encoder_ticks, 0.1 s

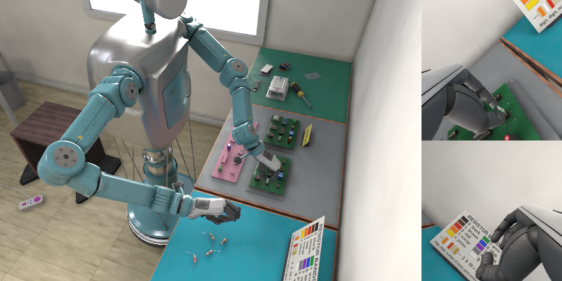R joints 22 94 -53 116 -60 -26 143, 482 -410 160, 61 10 -79, 78 14 61, 10, tips 17 29 107, 18 65 108, 6 43 74. L joints 71 -13 -93 54 28 -69 83, 547 -117 34, 4 -1 -100, -100 -1 -4, 1, tips 15 -35 124, 16 -57 125, 7 -45 62. Torso joints 331. Base. Camera 594 -904 1020, -23 66 -72, 94 33 0
2299,3114,1441,3370,1369,1752,3672,10,17,29,107,18,65,108,6,43,74,2855,1899,992,2667,2367,1266,2994,1,15,-35,124,16,-57,125,7,-45,62,331,0,0,2048

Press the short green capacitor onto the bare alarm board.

2299,3114,1440,3369,1368,1752,3674,10,17,28,107,18,65,108,6,44,74,2850,1902,990,2666,2363,1274,2995,0,16,-47,120,18,-45,120,7,-45,62,331,0,0,2048
